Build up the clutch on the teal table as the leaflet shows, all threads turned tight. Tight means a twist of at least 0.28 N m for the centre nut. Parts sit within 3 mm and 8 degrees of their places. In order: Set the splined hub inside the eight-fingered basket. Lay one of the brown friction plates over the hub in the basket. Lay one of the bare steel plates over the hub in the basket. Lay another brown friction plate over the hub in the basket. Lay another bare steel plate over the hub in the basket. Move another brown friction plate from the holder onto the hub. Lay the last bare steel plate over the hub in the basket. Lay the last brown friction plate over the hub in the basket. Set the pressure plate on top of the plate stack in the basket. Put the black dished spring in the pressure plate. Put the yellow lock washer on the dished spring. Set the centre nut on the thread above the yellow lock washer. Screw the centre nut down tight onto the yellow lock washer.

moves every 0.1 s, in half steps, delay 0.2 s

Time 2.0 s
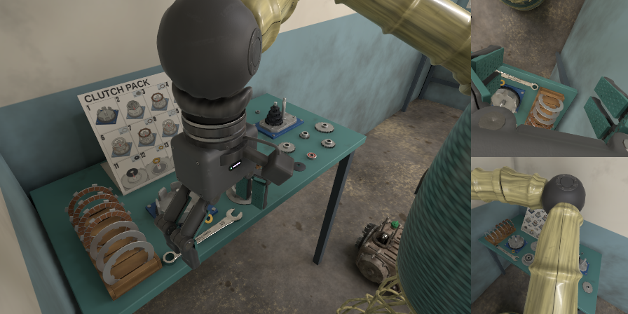C537 R494570310500600501432500427112e543503420

hold
B505500505
B516500516
B525501526
R492504503 B525501526
B514500514
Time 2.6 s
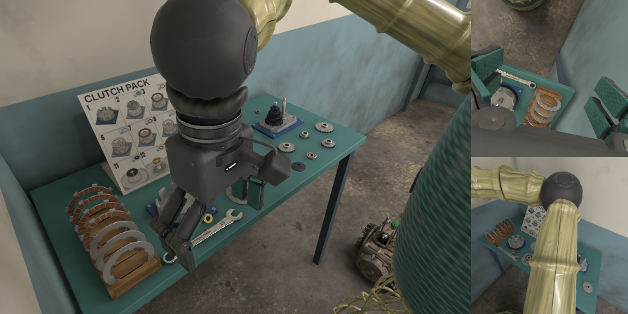C537 R490570309499600501435500424112e534503420

hold
R512494497
hold
hold
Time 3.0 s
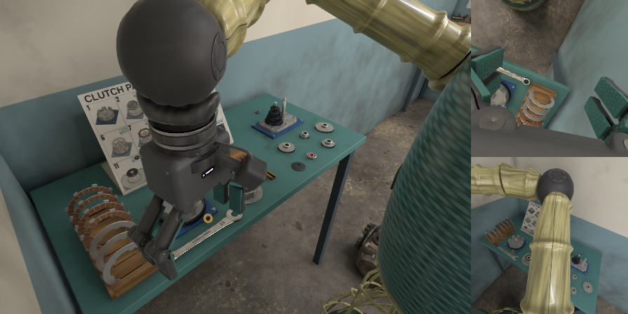C537 R488570307499600501437500422112e529503420

hold
hold
hold
hold
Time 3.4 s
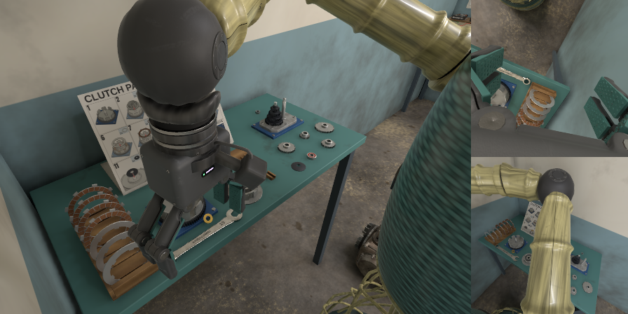C537 R487570308499600501437500422112e529503421

R504514524
R512530550
R516546581
R519556600500500500480
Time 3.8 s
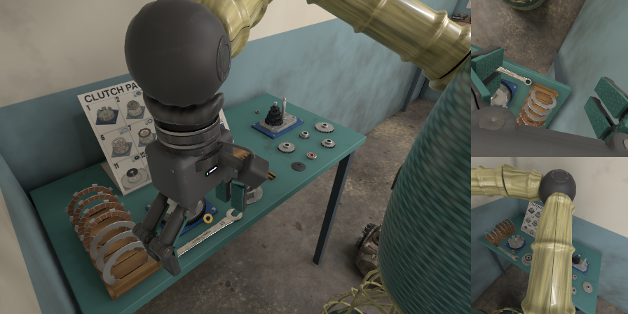C537 R488572311499600501437500422112e529504422

R519562608
R521564606
R521564606499500498500
R521562606
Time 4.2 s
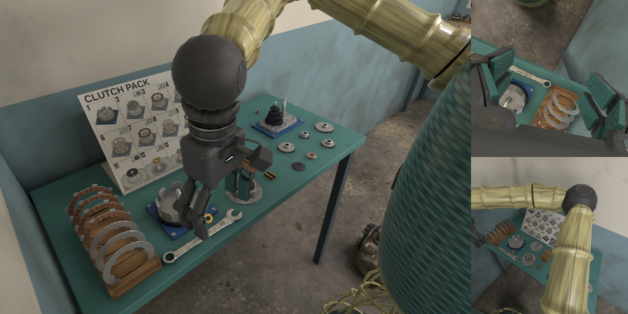C537 R491585333499600501437500422091e536510441

R522562608
R522562608
R521564606502498499500
R521564606
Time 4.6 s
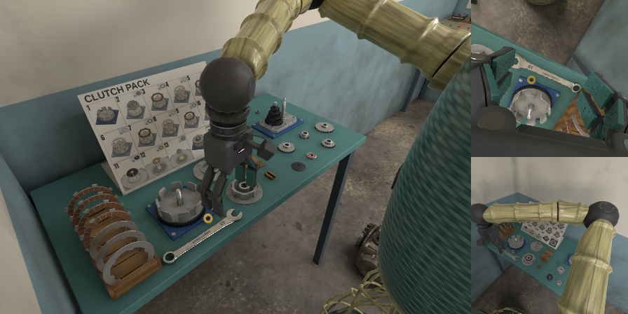C537 R496599357499600500437499422092e548519461

R521562606e570542569
R521562606e573546566
R520562605e574542561
R520558598e571536551
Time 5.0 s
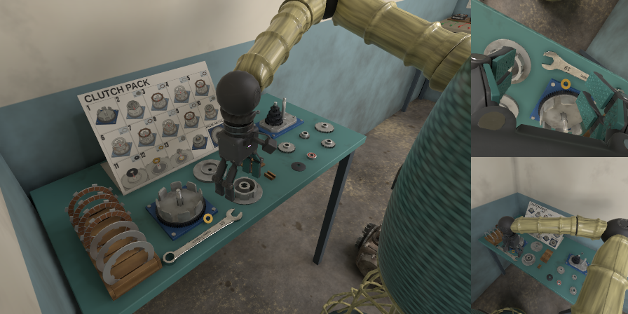C537 R501613381500600500438500422092e563528477

R514544575
R509528549
R504514524
hold
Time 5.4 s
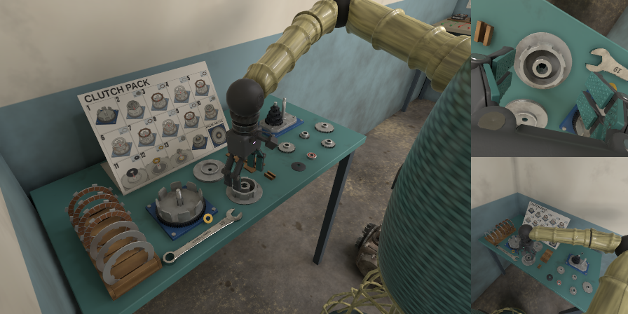C537 R504625400500600500438500422092e579536489

hold
hold
hold
hold
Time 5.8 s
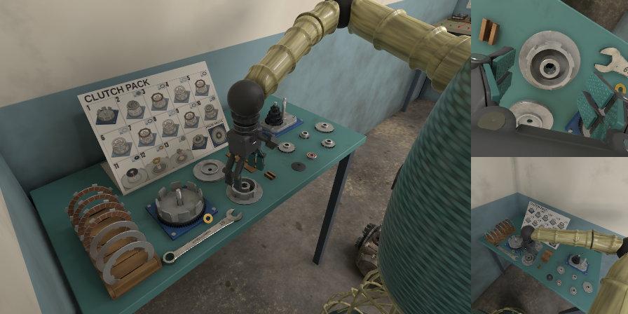C537 R504626402500600500438500422092e581537490

R499514498
R497530499499502498500
R498540501
R500540500
R501528497
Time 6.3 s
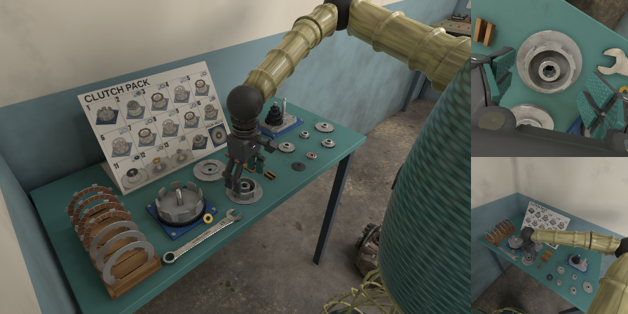C537 R504630402501600500437500422092e580539490

R499514498
R500506500
hold
R500500500501500502460
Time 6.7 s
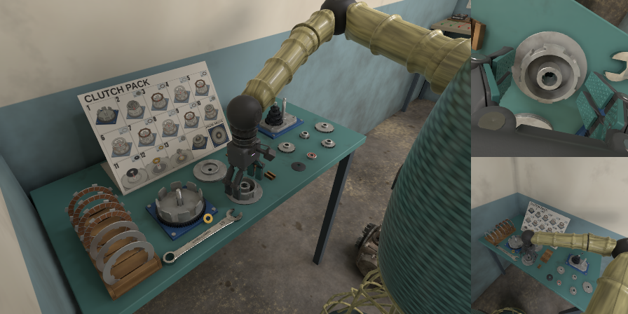C537 R504636402501600500437500422092e578542490

R500500500501500502460
R500500500500500500460
R500500500500500500490
R500500500500500500490
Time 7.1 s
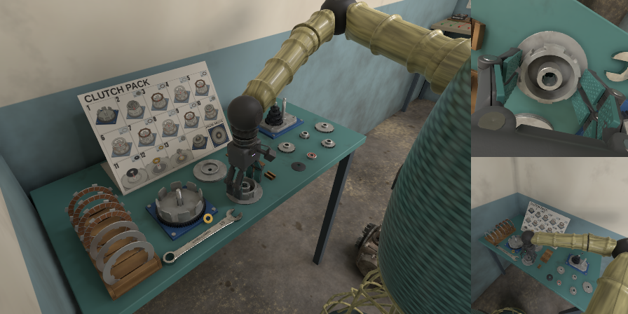C537 R504636402500600500437500422079e579542490

R499500498500500500490
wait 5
R499472498e507488503
R493444497500504500500e507474500
R469426487500524500500e486462486
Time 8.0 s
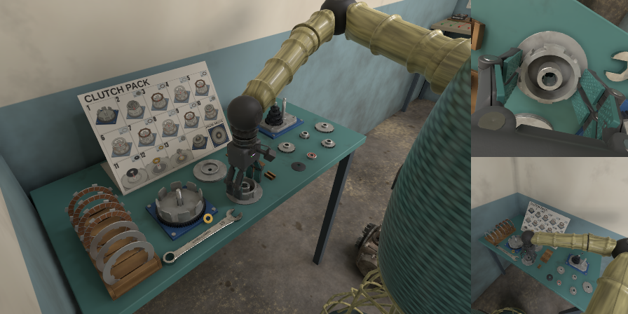C537 R504636402500600500437500422079e579542490

R446424476502546499500e462458472
R433440472501564497500
R434462474500574500500
R440474475501576502500
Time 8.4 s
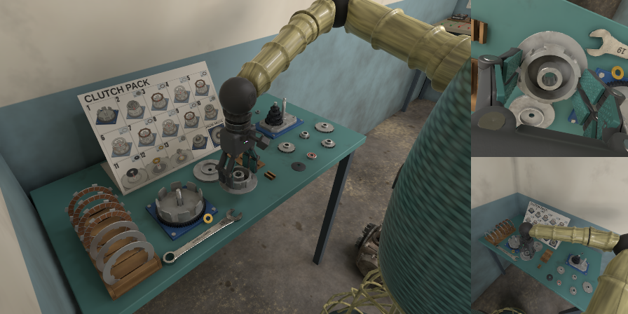C537 R498622400500600500424500435079e575535487

R440480475501576502500
R436484473500578500500
R432488471500578500500e448494458
R423492467501570502500
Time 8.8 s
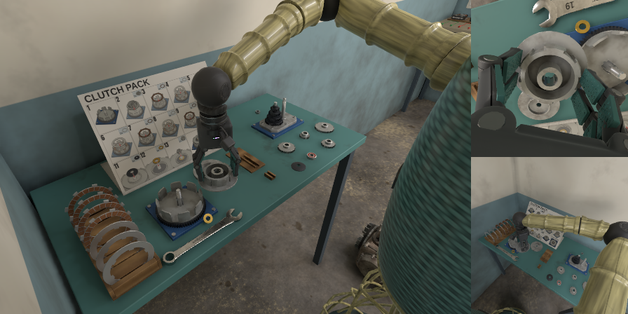C537 R482615393500600500400500495079e562528476

R418496464501558502500
R427502467500534500500
R447506475
R473504489
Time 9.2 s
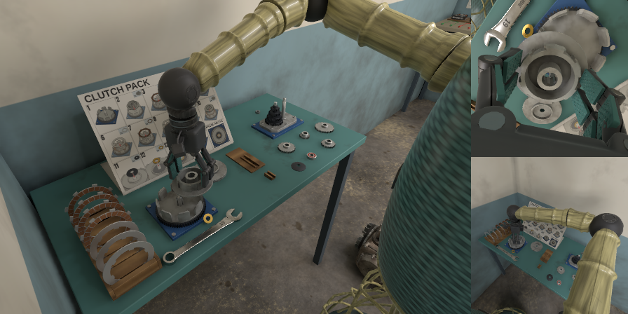C537 R465613386501600500409501543079e549528465

R494500499499500503500
R501498502
hold
R500500500
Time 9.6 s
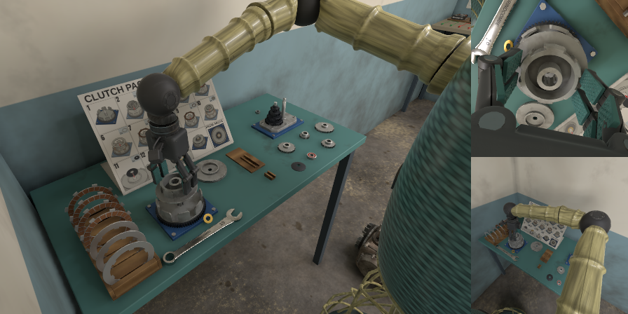C537 R460615384500600500410500544079e547529463

R503506501
R506514501499500503500
R504526499
R502532499
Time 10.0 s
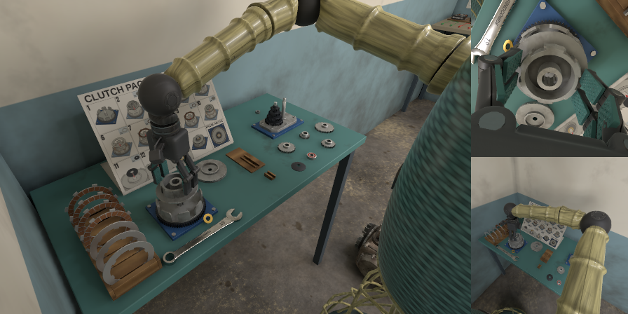C537 R460615384500600500410500544079e547529464

R500532500
R500528500
R502526499
R502530499
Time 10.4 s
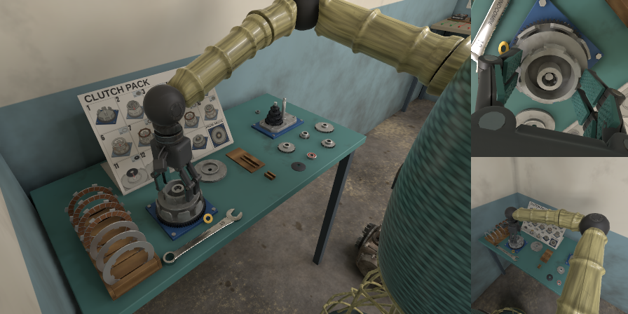C537 R461622384499600499410499544079e546533464

R500524500
R501514502
R501506502
hold
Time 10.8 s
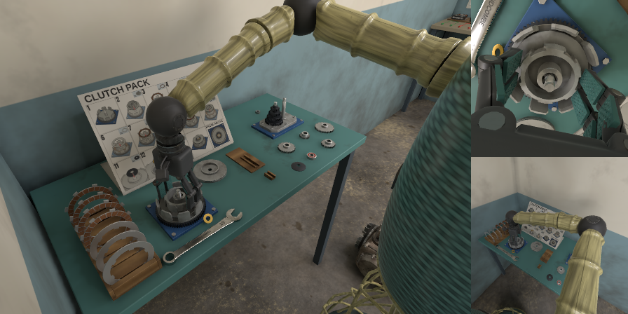C537 R461628384499600499410499544079e545536464

hold
hold
R500498500
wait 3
R500500500500500500510
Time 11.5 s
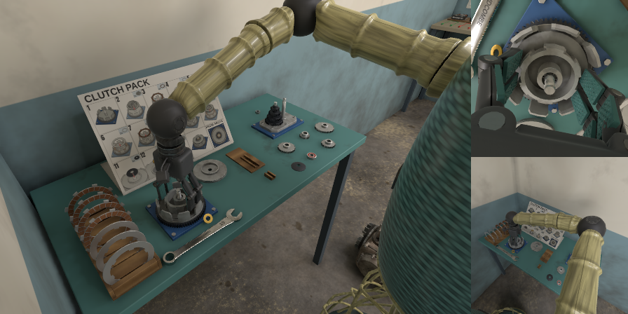C537 R461629384499600499410499544079e545536464

R500500500500500500505
hold
hold
R500488500
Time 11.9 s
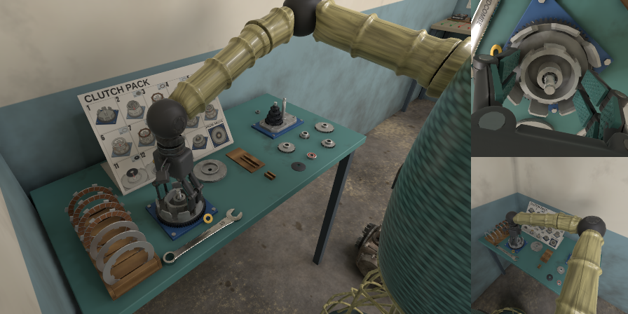C537 R461629384499600499410499544084e545536464

R500460500
R486434490500504500500
R454422464500512500500
R424424438501524497460
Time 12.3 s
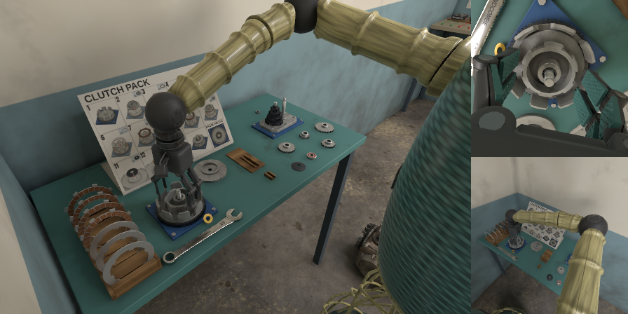C537 R460621383499600499411499545084e545532463

R407440423502536496460
R401456417502542499460
R400468415501538502460
R407478423501528502477
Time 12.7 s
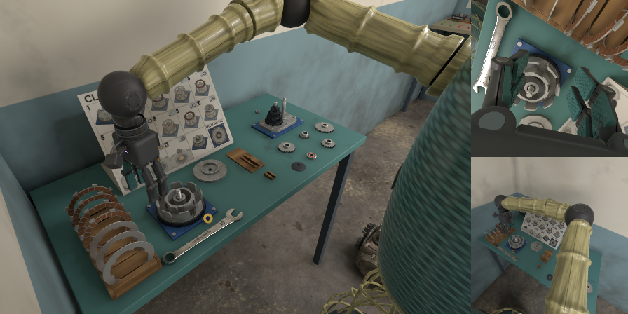C537 R444608370501600500422501563050e536527450

R428492440501514502500
R457502464
R481502486
hold
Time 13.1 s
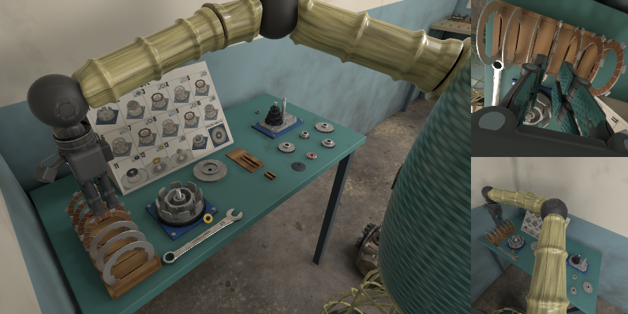C537 R425604354501600500434501575020e521529425

hold
hold
R504520499
R506538498
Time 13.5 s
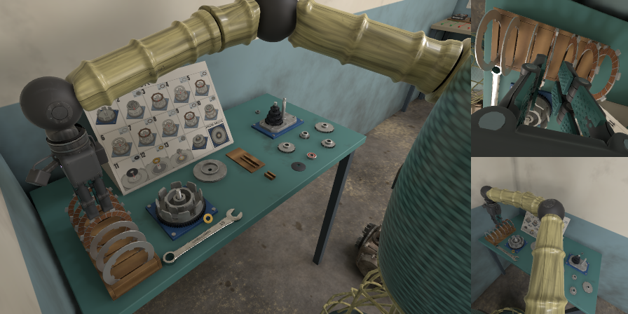C537 R425605354500600500434500575020e521529424

R504536499
R500522500
R502510499
R502504499
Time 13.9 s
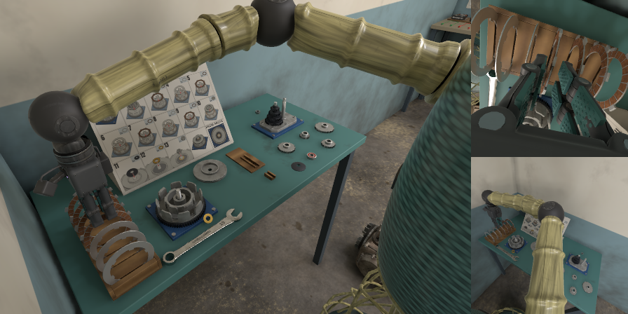C537 R425611354500600500434500575020e520532425

hold
R500500500500500500480
hold
hold
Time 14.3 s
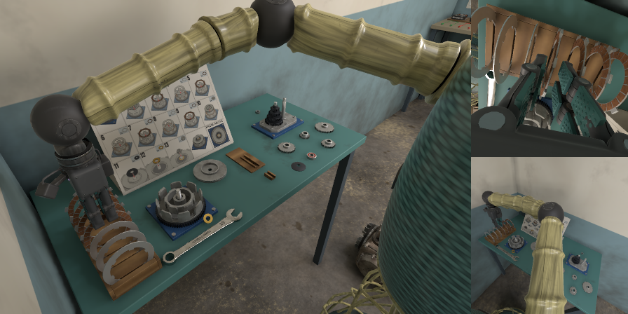C537 R425612354500600500434500575020e520532425

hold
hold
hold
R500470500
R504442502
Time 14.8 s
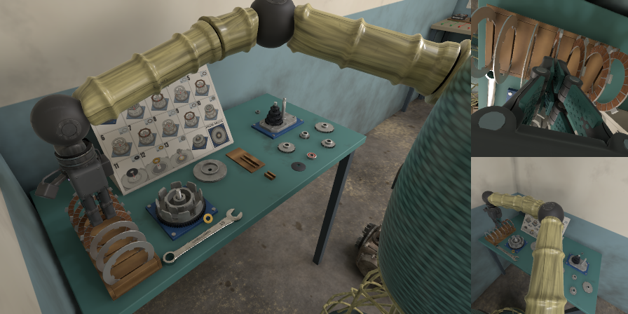C537 R425612354500600500434500575003e520532425

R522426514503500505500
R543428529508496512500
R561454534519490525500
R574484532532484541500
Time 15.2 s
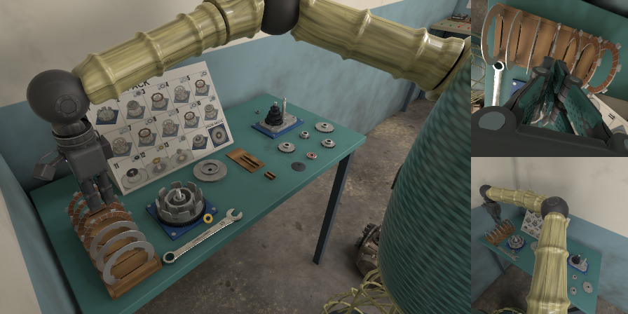C537 R428600356497600502433496575000e523526427

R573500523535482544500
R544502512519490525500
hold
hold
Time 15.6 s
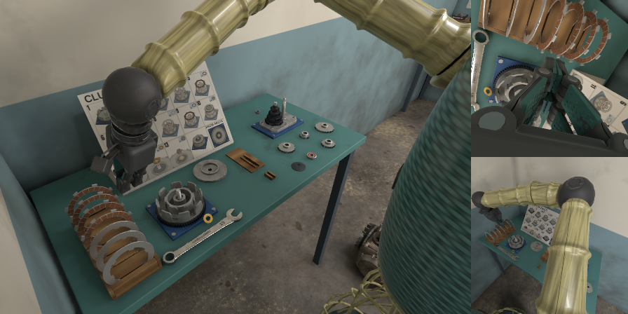C537 R444596362467592521432461562000e536504436

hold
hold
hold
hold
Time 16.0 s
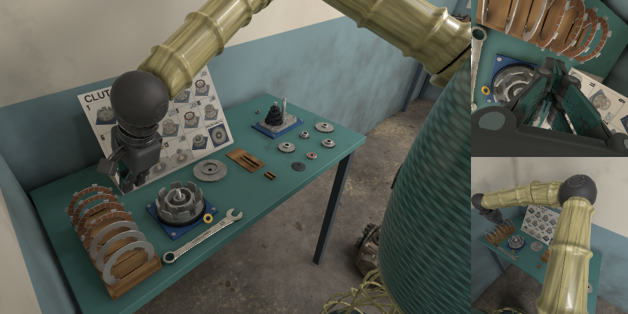C537 R444596362468592521432462562000e536504436

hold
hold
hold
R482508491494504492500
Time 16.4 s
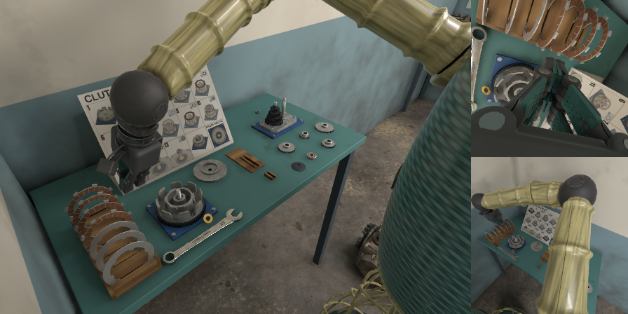C537 R443596362468592521432462562000e536504436

R458518480485508481500
R437528470475512466500
R427532467469514458520
R439528471476512468500
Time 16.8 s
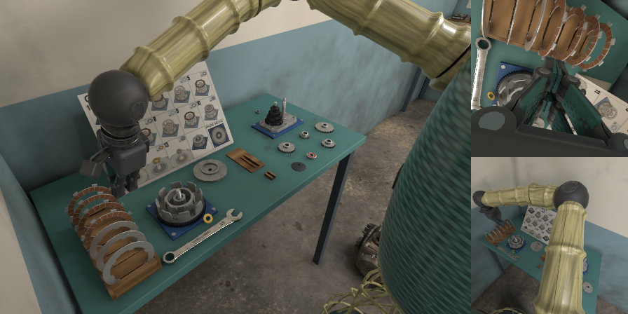C537 R437599359479596515431474568000e533509434

R459518479486506483500
R483506490494502494500
R496500498
hold
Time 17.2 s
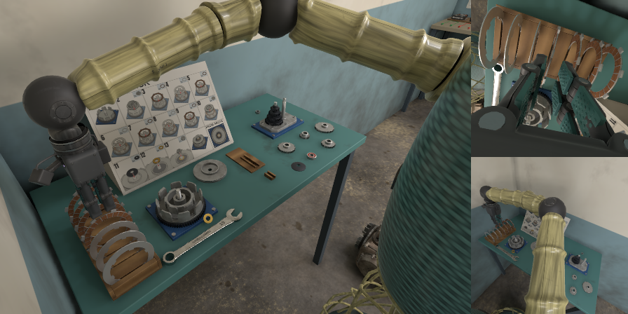C537 R426604353501600500434501575020e521528425

hold
hold
hold
hold
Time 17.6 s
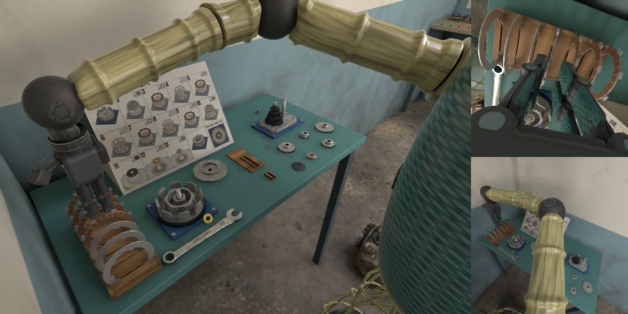C537 R426604354500600500434500575020e521528425

R502520499
R503538498
R503538498500502500500
R502526499
hold
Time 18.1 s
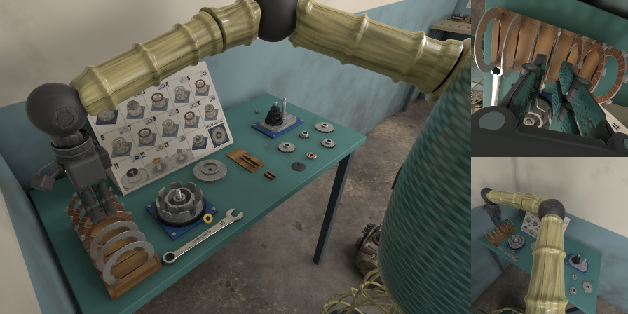C537 R426609353500600500434500575020e521531425

hold
R500500500500500500480
hold
hold
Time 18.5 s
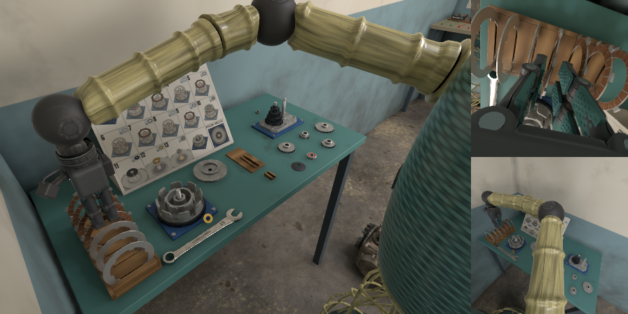C537 R426612353500600500434500575020e520531425

R500498500
hold
hold
hold
R502472499
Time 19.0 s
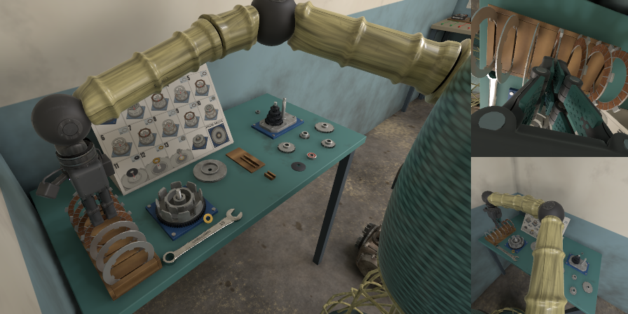C537 R426612353500600500434500575003e520531425

R504442502501500502500
R520426515503498505500
R541428528507496510500
R560452532518490524500
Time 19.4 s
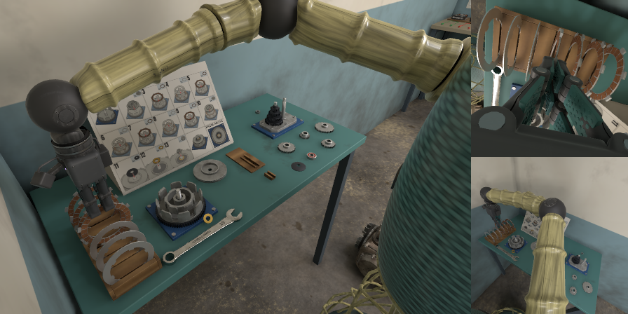C537 R428602355498600502434497575003e523525427

R574484532530484538500
R581502528537480548500
R582512529540478553500e556404508
R580522533542478551500e541420489
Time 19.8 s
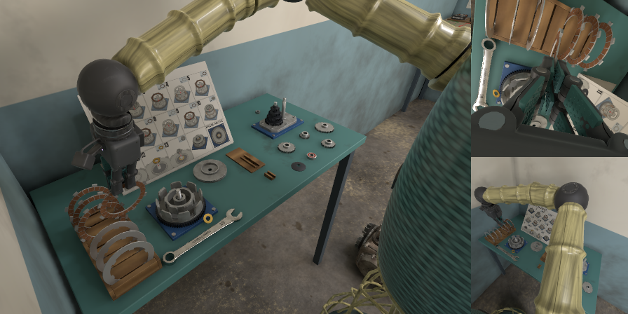C537 R443596362470593520432464563003e536504436

R577532535542480551500e522442476
R574538535541480550500e505454453
R575550544538482546500e487480451
R574558549533484543500
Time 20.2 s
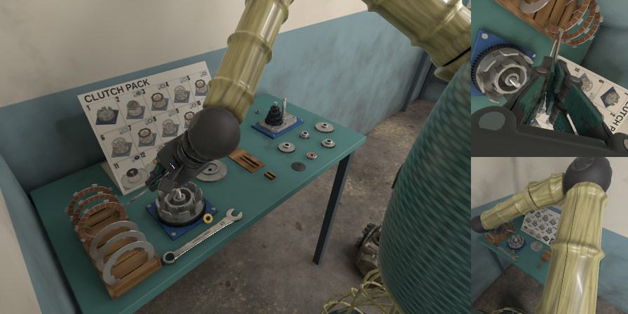C537 R458601368436568536444427539003e542492434

R554556538521490527500
R530546523
R509526511
hold
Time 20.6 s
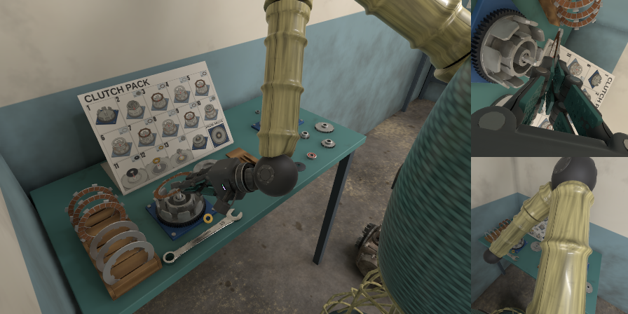C537 R472614378418542539462409518003e537495427

R500500500
hold
R499502498
R501512494502502503500
R503522493504504507500
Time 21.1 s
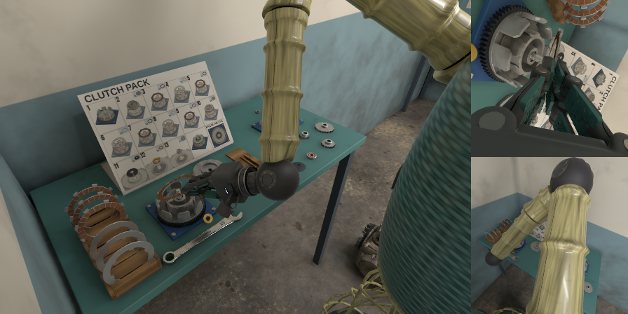C537 R472615378418542539462409518003e536496427

R501530494
R501532497502502503500
R501524502501500502500
R502516499500500500510
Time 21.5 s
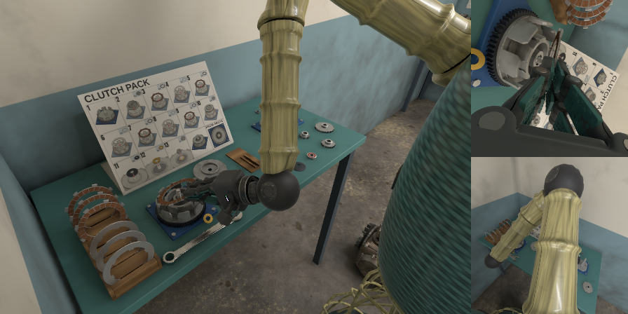C537 R472620377418539542465408517003e530503424

R502506499500500500507
hold
hold
R500500500
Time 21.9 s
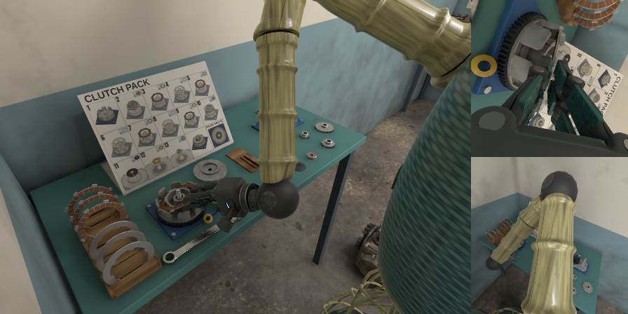C537 R473623377418538542466408517013e529504423

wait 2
R502498499
R511494495
R519490489499500498500
R519484482497502495500
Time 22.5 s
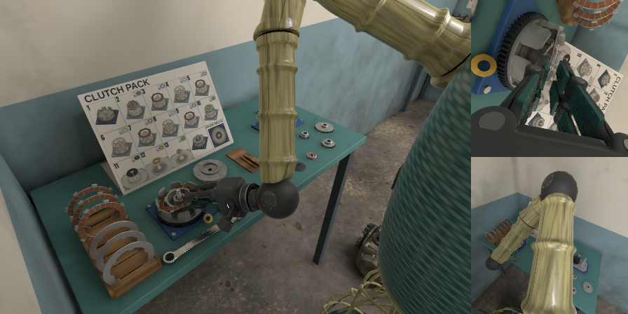C537 R473623377418538542465408517013e529504423

R510480476492504491500
R472474466481510475500
R429468456467516457507e532480544
R413464453458518449500e526526574
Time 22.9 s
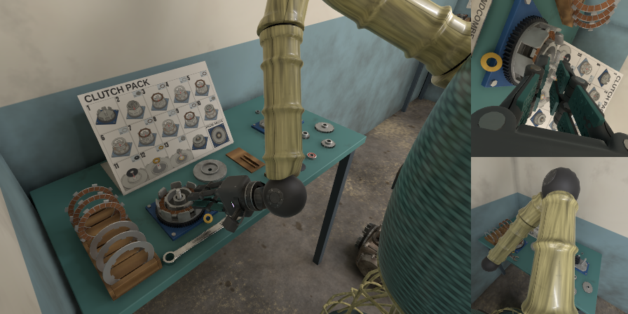C537 R476620372421546542460411522013e533500426

R414466454457520447500e510552568
R416470458456520445500e494556538
R416468453454518446500e478564514
R415470449455518448500e463578496
